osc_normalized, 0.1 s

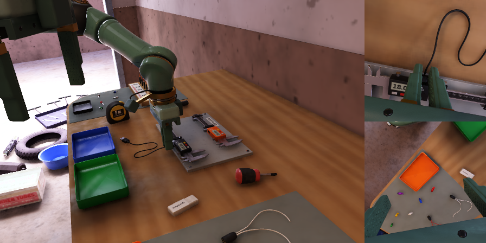R 407 63 308, 0 0 -100, 0 100 0, 110. L 426 424 32, -1 1 -100, -55 83 1, 11. Camera 663 -252 423, -25 87 -42, 97 23 -9

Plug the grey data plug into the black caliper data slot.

[0.000, 0.000, 0.000, 0.000, 0.000, 0.000, -1.00, 0.012, 0.001, 0.002, 0.000, 0.000, 0.000, 0.99]
